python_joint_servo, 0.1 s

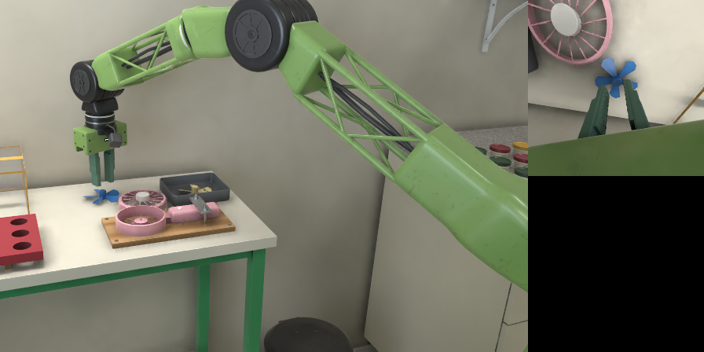R joints -4 56 58 0 65 4, 1094 79 855, 0 0 -100, 0 100 0, 25. Torso joints 523. Camera 47 851 1369, 57 -75 -35, -78 -62 5
arm.servo_j([-0.077, 0.983, 1.020, -0.001, 1.138, 0.077])
arm.gripper.move(0.025)
torso.move(0.523)

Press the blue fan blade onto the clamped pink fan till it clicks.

arm.servo_j([-0.079, 0.993, 1.035, -0.001, 1.113, 0.079])
